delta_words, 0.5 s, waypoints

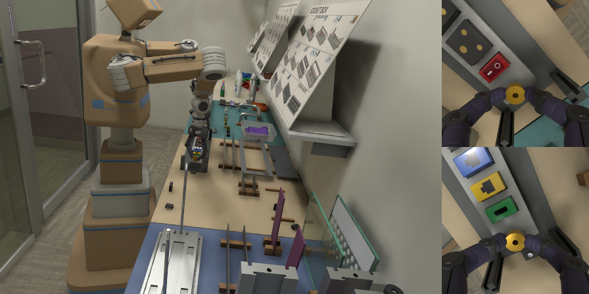R -40 574 1174, 0 100 0, 87 0 -50, 17, tips 0 -17 145, 0 16 146. L -35 574 1457, 0 100 0, -75 0 66, 18, tips 0 18 145, 0 -17 146. Base. Camera 627, 5 40 91, 99 -12 0

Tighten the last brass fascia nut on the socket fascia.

R up 1 cw 60 close 14t500512496i500484493 L right 0 cw 61 close 16t500489496i500519493 B500500500
